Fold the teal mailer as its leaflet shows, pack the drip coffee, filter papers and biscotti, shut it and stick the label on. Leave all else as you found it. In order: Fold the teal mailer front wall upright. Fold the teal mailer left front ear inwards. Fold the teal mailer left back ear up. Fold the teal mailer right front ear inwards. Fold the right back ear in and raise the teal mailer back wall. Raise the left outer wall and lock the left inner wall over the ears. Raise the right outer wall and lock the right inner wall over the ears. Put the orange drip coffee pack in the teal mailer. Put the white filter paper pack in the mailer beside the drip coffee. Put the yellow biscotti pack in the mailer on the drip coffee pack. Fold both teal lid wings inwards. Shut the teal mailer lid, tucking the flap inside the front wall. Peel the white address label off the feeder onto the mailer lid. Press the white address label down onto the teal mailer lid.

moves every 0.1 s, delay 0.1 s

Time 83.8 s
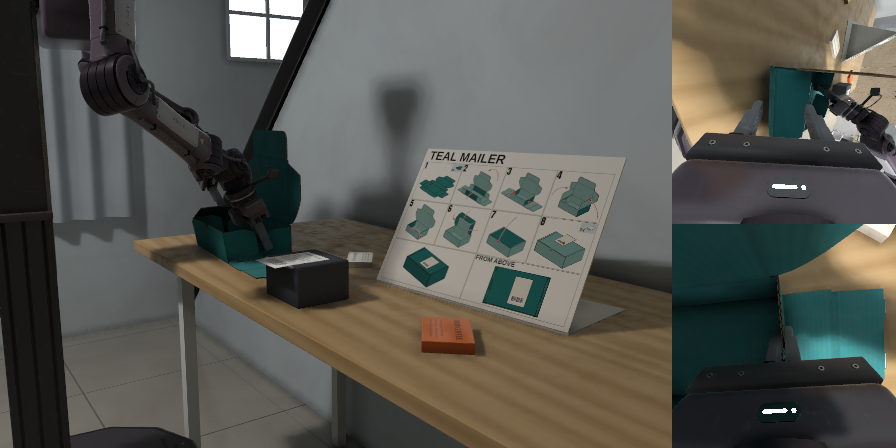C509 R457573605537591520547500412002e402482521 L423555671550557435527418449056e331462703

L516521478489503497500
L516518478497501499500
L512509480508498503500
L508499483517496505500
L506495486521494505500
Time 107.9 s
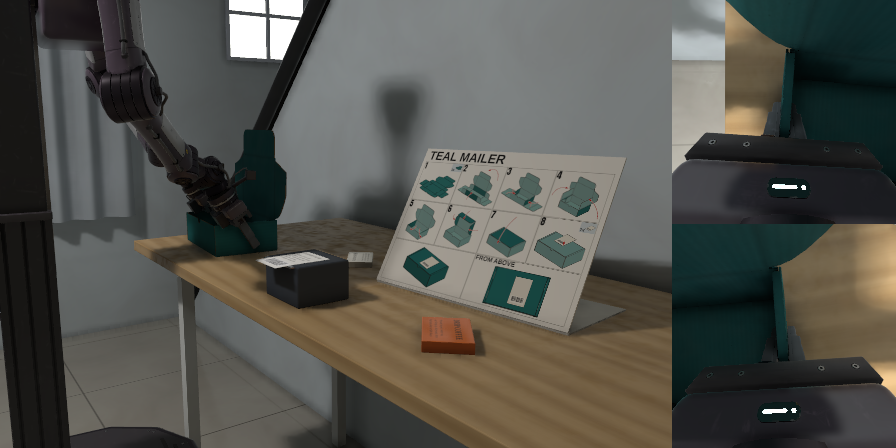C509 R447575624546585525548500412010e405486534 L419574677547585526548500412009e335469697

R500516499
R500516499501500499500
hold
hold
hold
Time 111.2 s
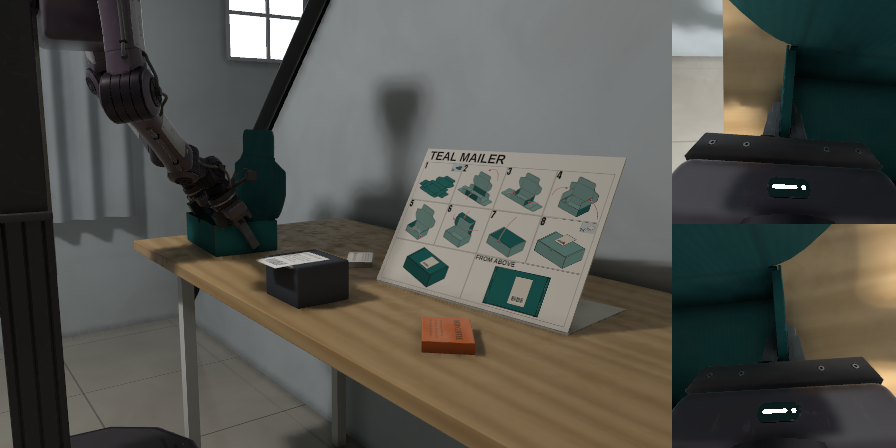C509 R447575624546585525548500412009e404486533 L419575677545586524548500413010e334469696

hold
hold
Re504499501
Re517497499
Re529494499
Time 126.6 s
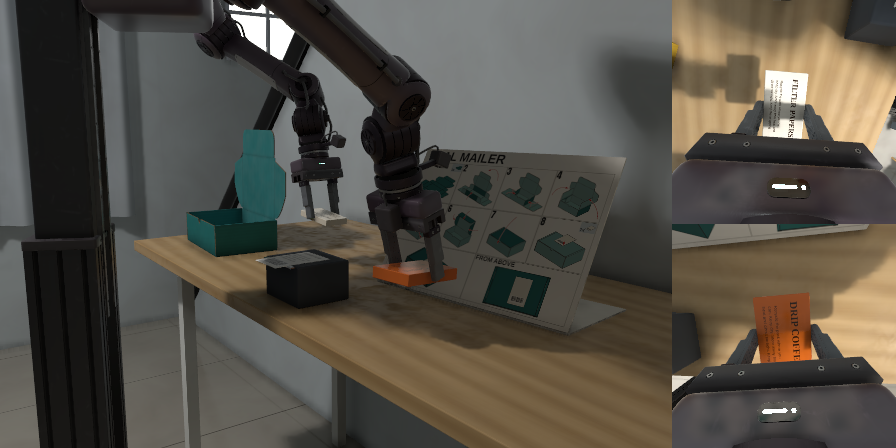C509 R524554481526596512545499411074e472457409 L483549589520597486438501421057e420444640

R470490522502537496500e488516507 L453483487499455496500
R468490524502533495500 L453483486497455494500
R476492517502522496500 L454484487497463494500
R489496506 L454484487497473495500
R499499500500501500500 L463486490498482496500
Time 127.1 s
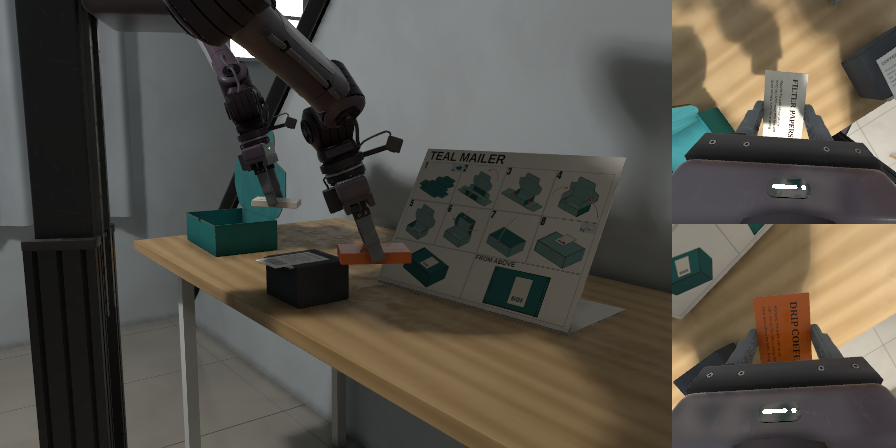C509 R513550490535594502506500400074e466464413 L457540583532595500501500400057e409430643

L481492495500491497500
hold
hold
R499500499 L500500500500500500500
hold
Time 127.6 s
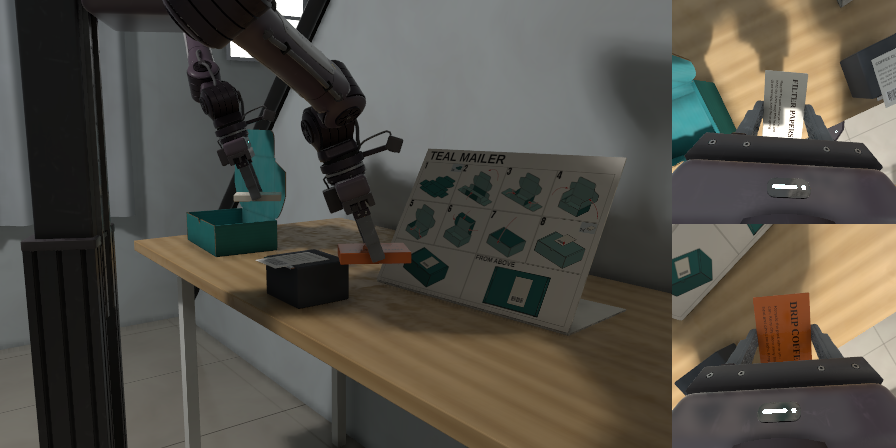C509 R513551490534594502506500400074e466464413 L455539582534594502506500400057e407430643

hold
hold
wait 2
L500500499
R499499499
hold
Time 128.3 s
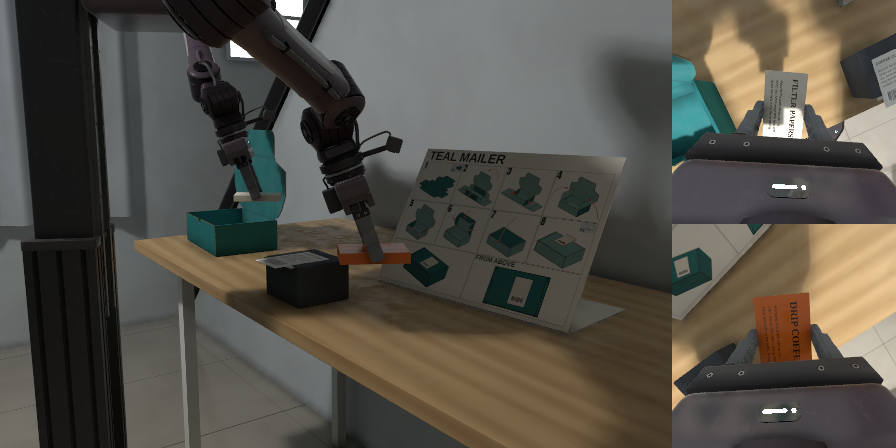C509 R513551490534594502506500400074e466464413 L455539582534594502506500400057e407430643

hold
hold
B499503502
B496510506
R499499500 B493518511
B490526516
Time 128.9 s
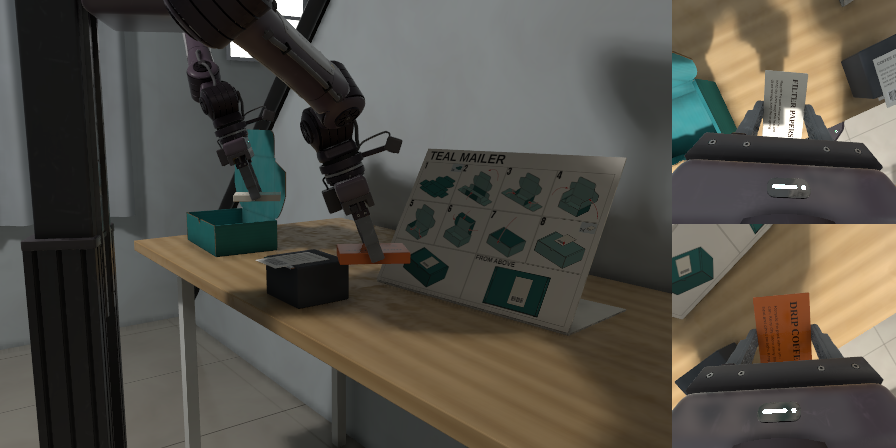C509 R512551494534594503508500400074e466464417 L452539585534594503508500400057e403430647

B486533521
B483539525
B481545529
B479550532
B477554534
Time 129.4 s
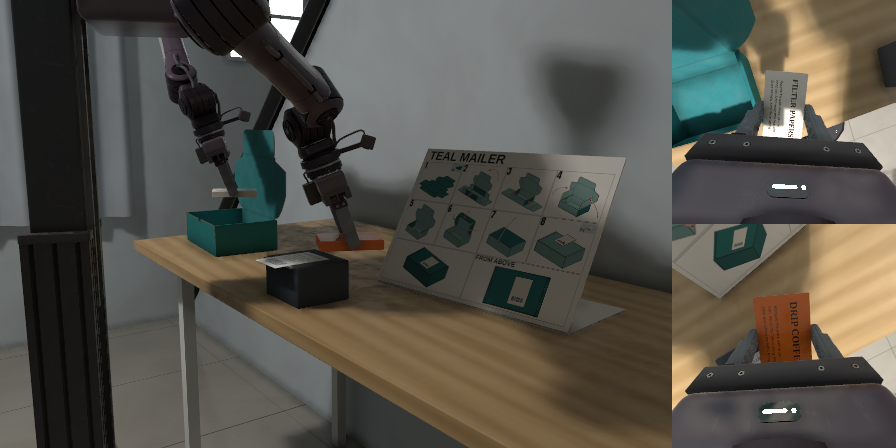C509 R501551521534594506517500401074e462464443 L434539607534594506517500401057e376430666

B476556536
B475558538
B474559538
B475559538
B475558537
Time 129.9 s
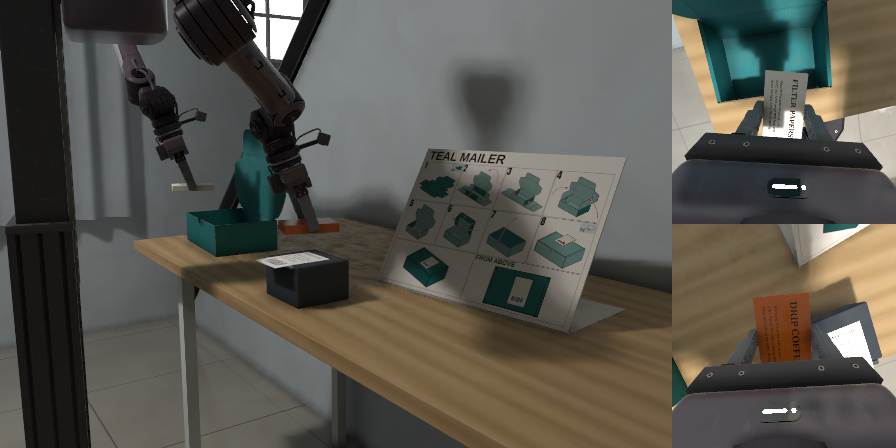C509 R479551563533594510530500405074e451464480 L400539638533594510531500405057e335430688

B476556536
B478552533
L500499498 B480548531
B482542527
B485536523
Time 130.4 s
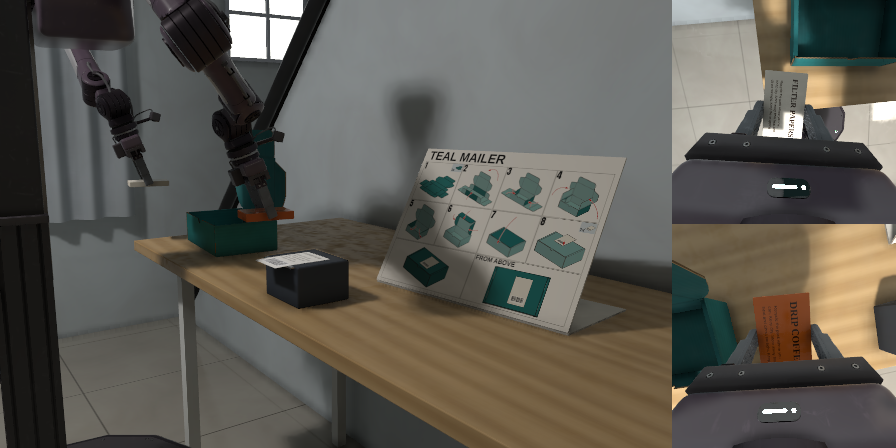C509 R454550598531594514543500410074e438464511 L366539662531594514543500410057e297430702

B488530519
B491523515
B494515510
B497507505
hold
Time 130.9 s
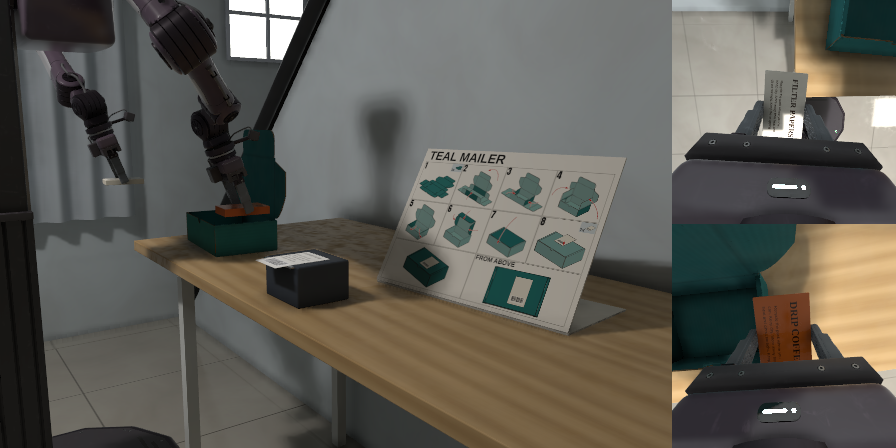C509 R441550612530594516548499412074e432464522 L350539672530594516548500412057e281430706

hold
hold
hold
hold
R494501527
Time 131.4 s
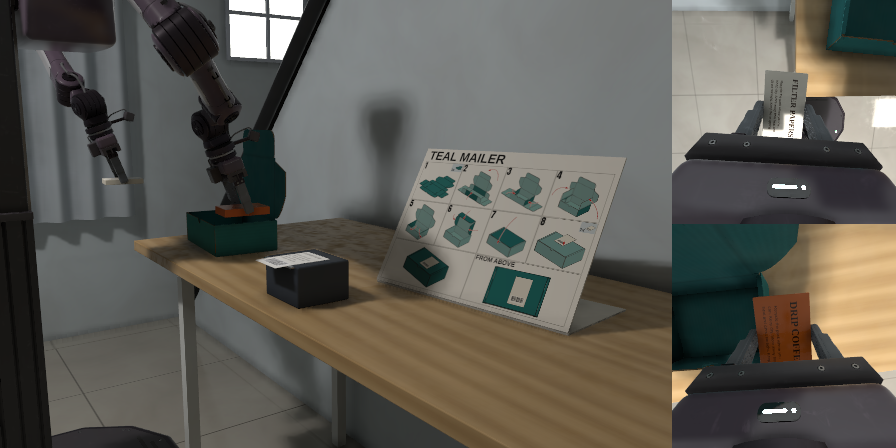C509 R442551612530594516548500412074e432464522 L351539671530594516548500412057e281430706

R490504553 L500499499
R488505565
R488505560500501500500e492519557
R492502536
R497499510
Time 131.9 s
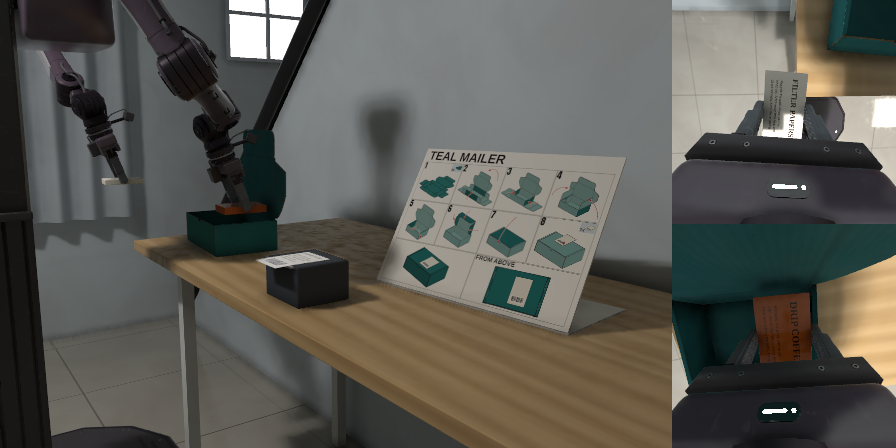C509 R437553639530594516547500412074e428476548 L351539671530594516548500412057e281430706

hold
hold
hold
hold
hold
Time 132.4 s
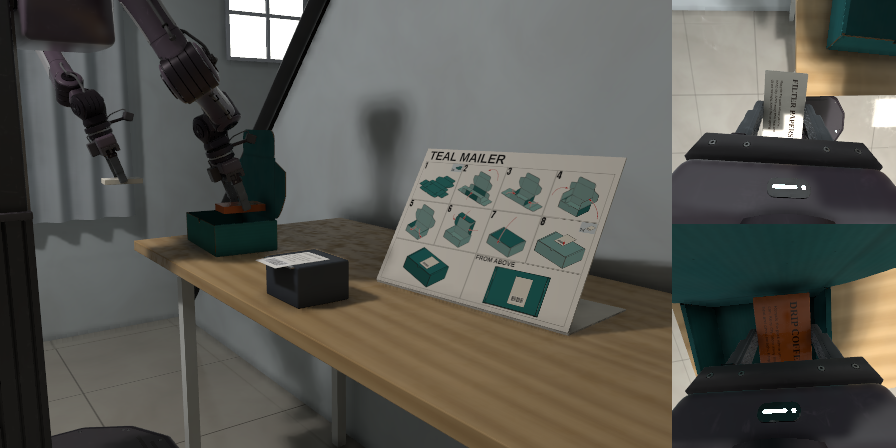C509 R437553640530594516547500412074e428475548 L351539671530594516548500412057e281430706

R500499500
hold
hold
hold
R499516500500499500500
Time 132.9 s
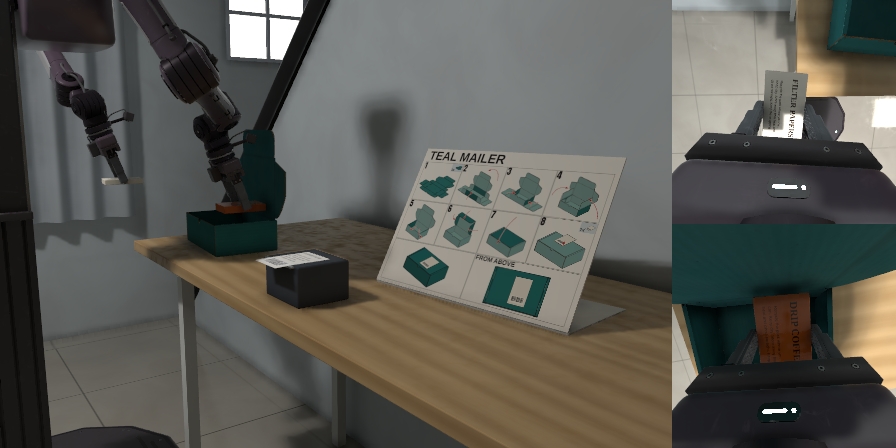C509 R437553640530594516547500412074e428475548 L351539671530594516548500412057e281430706

R498532501
R499537501
R500534500
R500528498
R500522498
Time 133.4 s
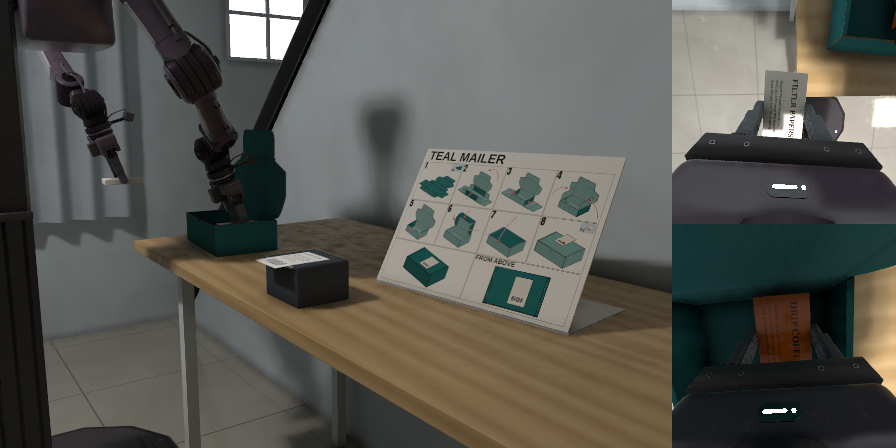C509 R437571641530594516548499412074e428476554 L351539671530594516548500412057e281430706

R500516499
R500512499
hold
R499501498500500500509
hold
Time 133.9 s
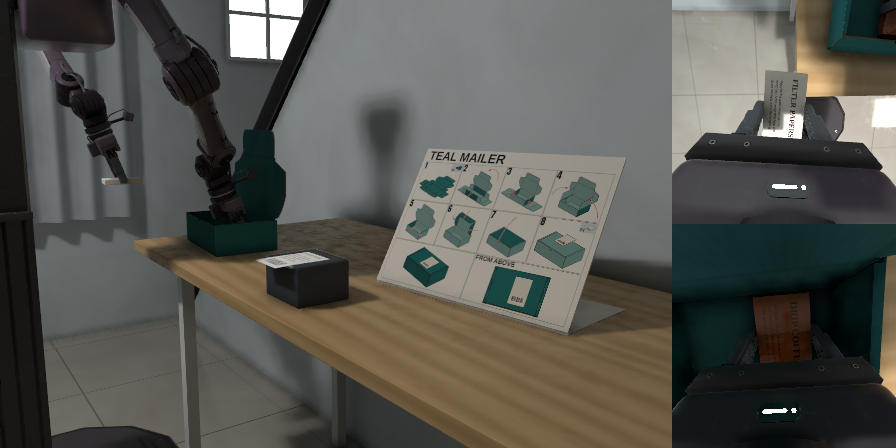C509 R437577641530594516548500412074e427477557 L351539671530594516548500412057e281430706

hold
hold
hold
R500499499
Re503498503
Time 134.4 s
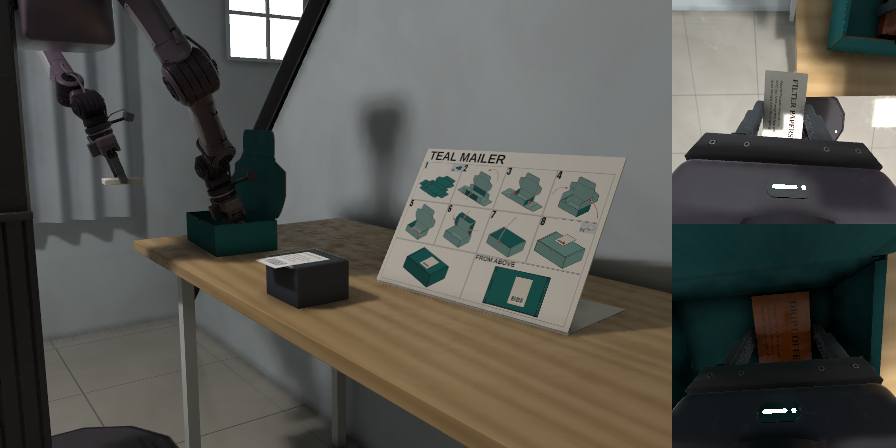C509 R437577641530594516548500412083e426477556 L351539671530594516548500412057e281430706

hold
hold
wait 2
R500499498
hold
R499499498
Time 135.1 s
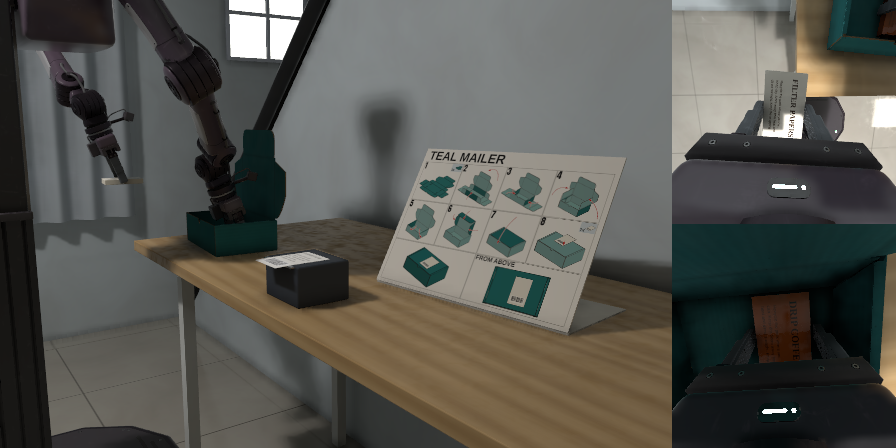C509 R437577640530594516548500412083e427476557 L351539671530594516548500412057e281430706

hold
hold
hold
R499485498 L524504495
R498469498 L548509491
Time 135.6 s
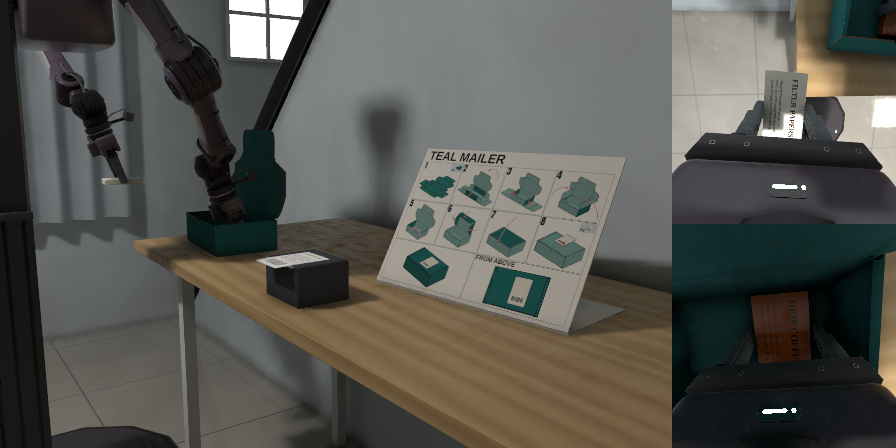C509 R436574640530594516548500412083e428476555 L354540671530594516548500412057e282434705

R497458497 L558509489
R497453495500500500493 L558509490
R500450485500500501500e498499475 L557509490
R504453471499500501479e494499468 L555510490
R508469454498500502500e493496459 L556510490
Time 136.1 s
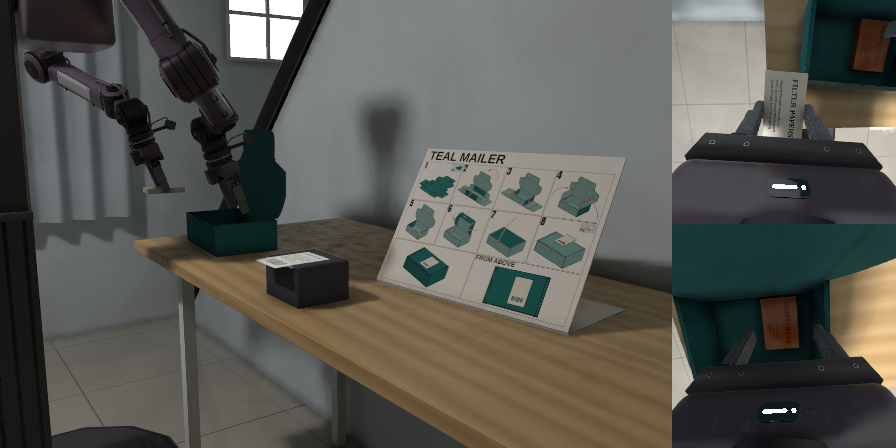C509 R436549634529594516548500412077e427475541 L386546666530594516548500412057e295463695

R510488441498500503471e497488452 L556509490
R512498435498500503500e502478448 L557509489
R512500435498500503491e505471449 L557509490
R512500436498500503500e505465452 L556510490
R510500441e504461457 L551509492
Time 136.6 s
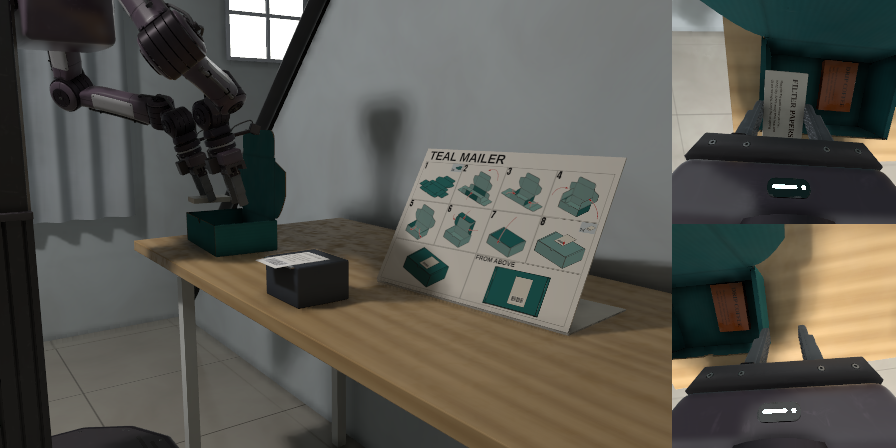C509 R443546597523596513548500412040e428462513 L421552660530594516548500412057e320479682

R505499464499500501500 L531504495
R500499488
hold
L497499502
hold
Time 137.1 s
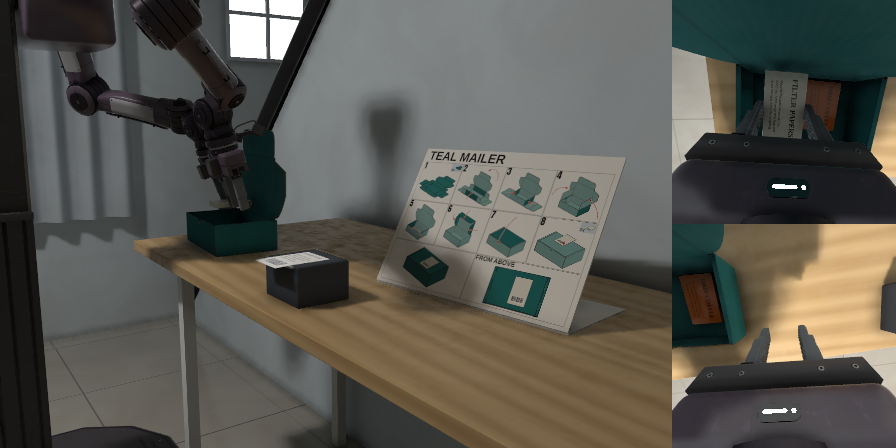C509 R444546591523597512548500412040e429455507 L426553660530594516548500412057e328480679

hold
hold
R500500500
R499500501
hold
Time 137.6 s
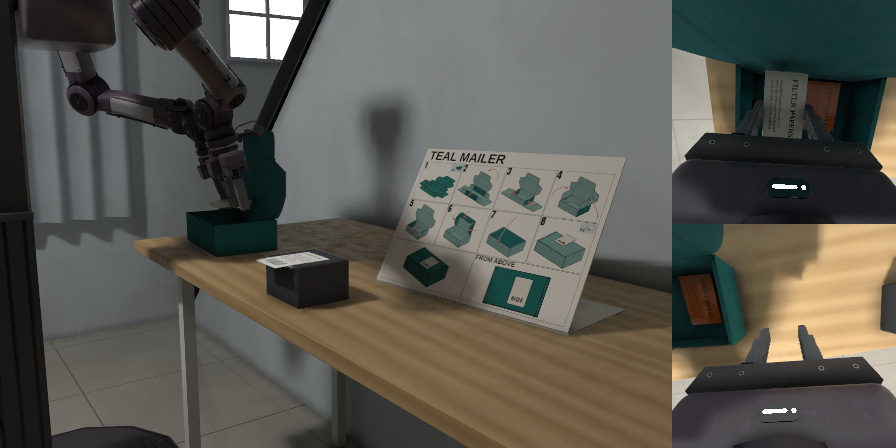C509 R444546591523597512548500412040e429455507 L426553659530594516548500412057e328480679

hold
hold
L499516500
L499533501
L499537501
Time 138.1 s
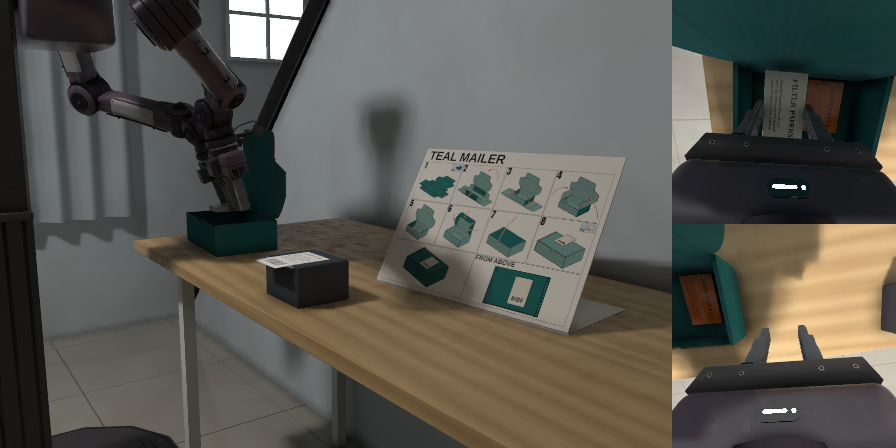C509 R444546591523597512548500412040e429455507 L426560659530594517548500412057e330480679

L499534501
L499529500
L498523500
L499516500
L498511500
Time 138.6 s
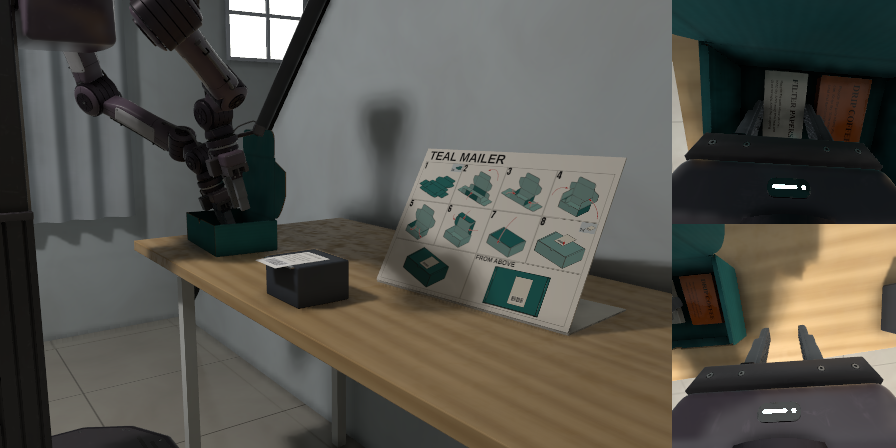C509 R444546591523597512548500412040e429455507 L426576660530594517548500412057e335481677

L499505500
L499501500500500500509
hold
hold
hold
